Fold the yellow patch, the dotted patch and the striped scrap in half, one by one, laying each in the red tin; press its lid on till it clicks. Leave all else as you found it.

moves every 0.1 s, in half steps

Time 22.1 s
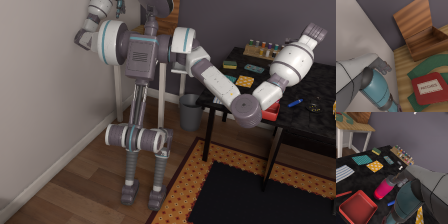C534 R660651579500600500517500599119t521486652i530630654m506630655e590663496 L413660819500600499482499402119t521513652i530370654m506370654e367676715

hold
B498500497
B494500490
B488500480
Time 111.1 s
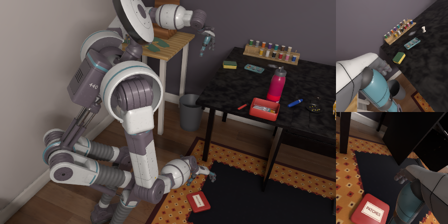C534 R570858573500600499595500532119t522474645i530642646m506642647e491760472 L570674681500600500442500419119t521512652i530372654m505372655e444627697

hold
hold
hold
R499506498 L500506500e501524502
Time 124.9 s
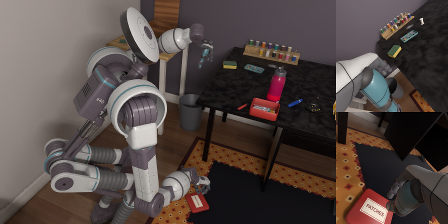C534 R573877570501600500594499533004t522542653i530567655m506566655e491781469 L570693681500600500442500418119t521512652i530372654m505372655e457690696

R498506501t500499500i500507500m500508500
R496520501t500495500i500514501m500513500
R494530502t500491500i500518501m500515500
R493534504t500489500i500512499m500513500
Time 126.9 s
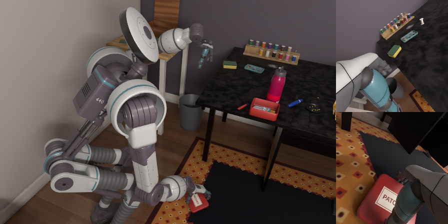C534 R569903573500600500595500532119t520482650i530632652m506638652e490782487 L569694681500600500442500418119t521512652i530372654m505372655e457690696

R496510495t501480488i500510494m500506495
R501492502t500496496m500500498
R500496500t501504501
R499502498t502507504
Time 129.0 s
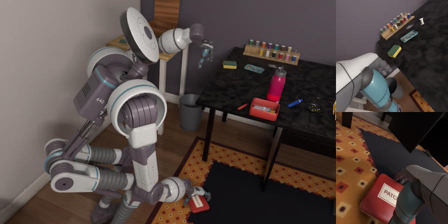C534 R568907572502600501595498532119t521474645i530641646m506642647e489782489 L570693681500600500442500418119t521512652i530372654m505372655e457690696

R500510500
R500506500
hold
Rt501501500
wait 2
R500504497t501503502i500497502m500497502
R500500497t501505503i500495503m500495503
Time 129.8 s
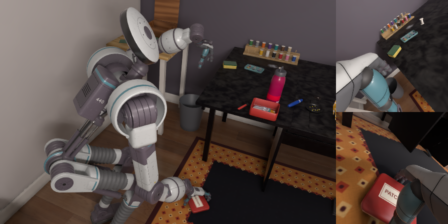C534 R568907573502600501595498532119t521474645i530641647m506642647e490782490 L569693681500600500442500418119t521512652i530372654m505372655e457690696

R500498497i500495503m500495503
Ri500495503m500494503
Ri500496503m500494504
Rt500504502i500496503m500494503
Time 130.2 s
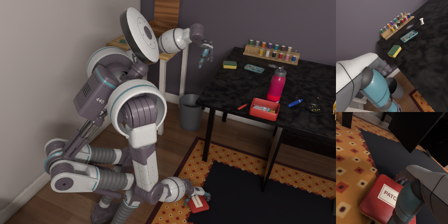C534 R569906573502600501595497532119t522477647i530636651m506639651e489782489 L569693681500600500442500418119t521512652i530372654m505372655e457690696

R499502498t500504502i500501499m500493503
Rt500504503i500501499m500492503
Rt500505503
Rt500506503m500493502
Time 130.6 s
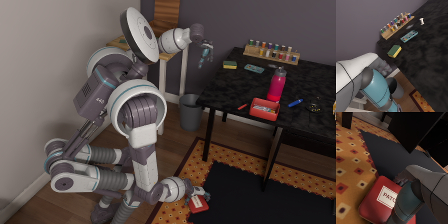C534 R569906573503600501595497532119t521479649i530632652m505635653e489782489 L569693681500600500442500418119t521512652i530372654m505372655e457690696

R497504497t500503501m500492501
hold
hold
R497504497m500496501
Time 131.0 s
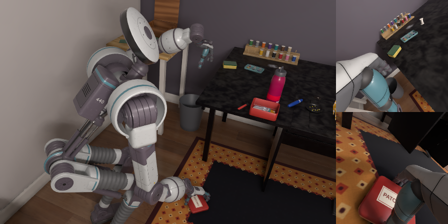C534 R569906573503600501595497532119t521480649i530632652m505631653e489782489 L569693681500600500442500418119t521512652i530372654m505372655e457690696

R497502497
hold
Rm500497501
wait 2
Rm500495500
R499504498498500501500m500494500
Rt500504501i500501499m500499500
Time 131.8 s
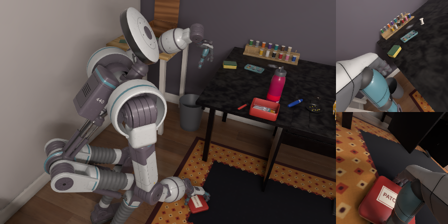C534 R569905573503600501595497532119t521481649i530632652m506629654e489782489 L570693681500600500442500418119t521512652i530372654m505372655e457690696

Rt500507502i500495502m500498501
Rt500511503i500493502m500497501
R500502497t500512503i500492502m500495501
hold
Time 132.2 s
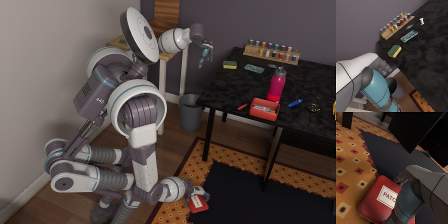C534 R568905572503600501595497532119t522483650i530631653m506630654e489782489 L569693681500600500442500418119t521512652i530372654m505372655e457690696

Ri500493503
R500500500500500500500
R500496500
R500492500t498508502i500491503
R500486500
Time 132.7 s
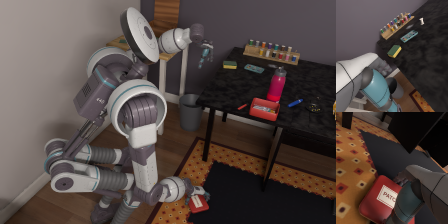C534 R568904572503600501595497532119t522484651i530632653m506630654e488782488 L570693681500600500442500418119t521512652i530372654m505372655e457690696

R500482500
R500476500
R500472500
R500474500
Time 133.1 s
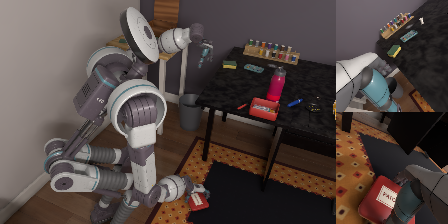C534 R568899572503600501595497532119t521483650i530631653m506629654e487783484 L570693681500600500442500418119t521512652i530372654m505372655e457690696

R499480498
hold
R500498500
hold
hold
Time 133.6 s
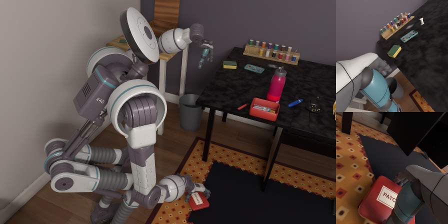C534 R568897572503600501595497532119t521483650i530631653m506629654e486783483 L570694681500600500442500418119t521512652i530372654m505372655e457690696

R503484497
R506466492
R511448485t501510502
R514434480e506496445
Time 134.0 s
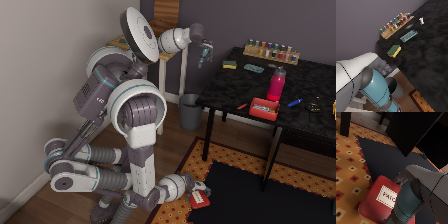C534 R570890571503600501595497532119t521483650i530631653m506630654e485782478 L570693681500600500442500419119t521512652i530372654m505372655e457690696

R518424475e524492430
R520422470498498501500t499508502m500493501e529488429
R523420468500496503500e525486434
R526418465501496502500e522484437
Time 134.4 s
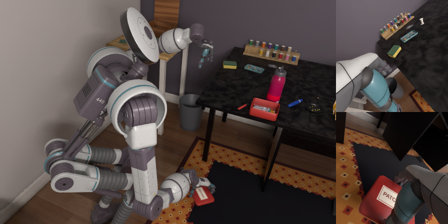C534 R574874565502600501594498534119t523484651i530632653m506630654e490780463 L570693681500600500442500419119t521512652i530372654m505372655e457690696

R532418460500496500500e527482436
R532418457500496500500e532480436
R533418456500494500500
R534418453498494501500
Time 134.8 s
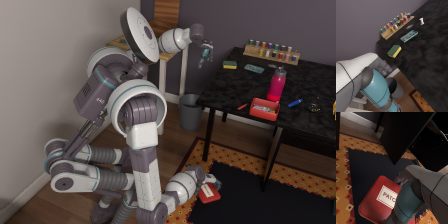C534 R580856556503600501593497537119t522483650i530631653m506629654e495776449 L570694681500600500442500419119t521512652i530372654m505372655e457690696

R535418452500494503500
R535420452501494502500t498509502m501494501
R537420453500494500500e546462437
R535420455498494501500
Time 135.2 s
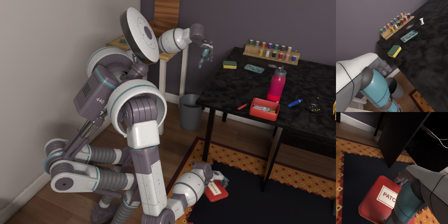C534 R587838546502600501591497541119t521484650i530631653m506630654e503769435 L570693681500600500442500419119t521512652i530372654m505372655e457690696

R537418453500494500500
R537416453500494500500
R536416456500492500500
R536416459498492501500
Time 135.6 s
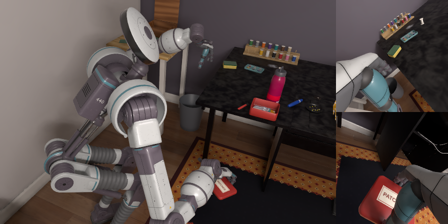C534 R595820536503600501589497546119t521484650i530631653m506630654e512759423 L570693681500600500442500418119t521512652i530372654m505372655e457690696

R536416459500494503500e550444447
R535414460501494502500e548440449
R536412462500494500500
R536412465498492501500
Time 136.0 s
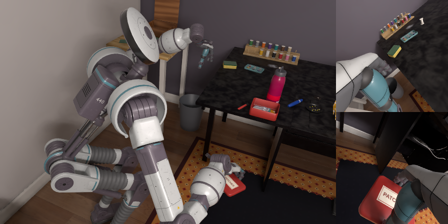C534 R602801527502600501586497550119t521484650i530631653m506630654e522747412 L570693681500600500442500418119t521512652i530372654m505372655e457690696

R535412467498492501500
R535412467501492502500
R535410470501492502500
R535408473500492500500
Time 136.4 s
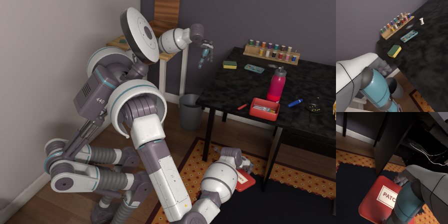C534 R609782521502600502583498556119t521484650i530631653m506630654e530734404 L570693681500600500442500419119t521512652i530372654m505372655e457690696

R535408476500492500500
R533408477500492500500t500508502m499494501
R533406480500492500500
R533406483501492502500
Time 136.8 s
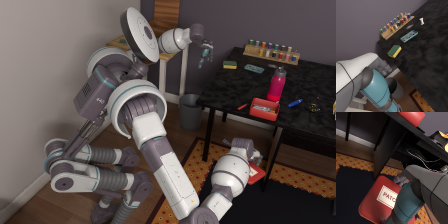C534 R616762516502600502579497561119t521484650i530631653m506630654e538721399 L570693681500600500442500418119t521512652i530372654m505372655e457690696

R534406487500492503500
R535406489500492500500
R532406491500492500500
R532404494500490500500
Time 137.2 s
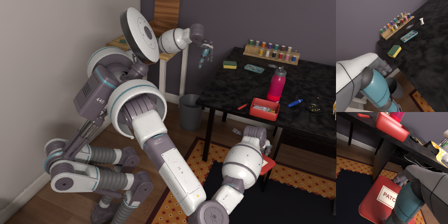C534 R623742513502600502575497566119t522483650i530631653m505630654e545712399 L570694681500600500442500418119t521512652i530372654m505372655e457690696

R530404498500490500500
R530404501500490500500
R531404505500490500500
R531404508500492500500
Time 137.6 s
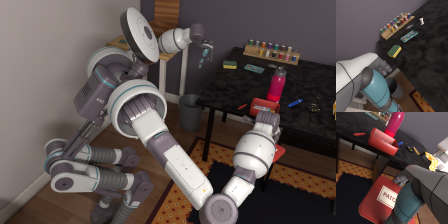C534 R629721513502600502570497572119t522483650i530631653m505630654e554707403 L570693681500600500442500418119t521512652i530372654m505372655e457690696

R530406514500490500500
R531408521500488500500
R534412534500488500500
R536418546500488500500
